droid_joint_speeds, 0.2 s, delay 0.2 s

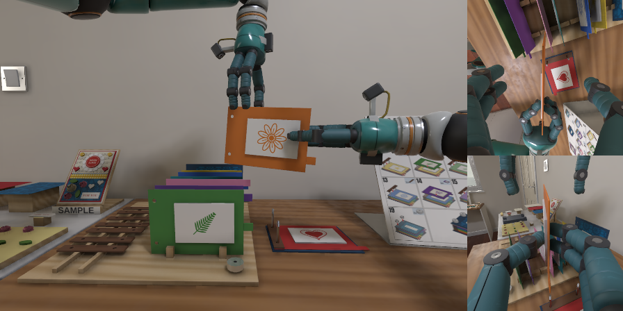R joints 88 5 -13 45 108 -74 12, 578 201 215, -22 98 0, 98 22 0, 0, tips 0 -7 145, 12 10 146, -12 9 147. L joints 125 71 -78 75 -72 105 47, 563 291 274, -4 -2 -100, 97 22 -5, 100, tips 0 59 146, 12 -58 147, -12 -58 148. Torso joints 399. Base. Head 36 4. Camera 172 53 211, 81 58 -8, 58 -81 0

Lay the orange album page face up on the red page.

[0.00, 0.00, 0.00, 0.00, 0.00, 0.00, 0.00, 1.00, 0.000, 0.000, 0.000, 0.000, 0.000, 0.000, 0.000, 0.000, 0.000, 0.00, 0.00, 0.00, 0.00, 0.00, 0.00, 0.00, 0.00, 0.000, 0.019, -0.006, 0.000, 0.000, 0.000, 0.000, 0.000, 0.000, 0.000, 0.000, 0.000, 0.00, 0.00, 0.00]
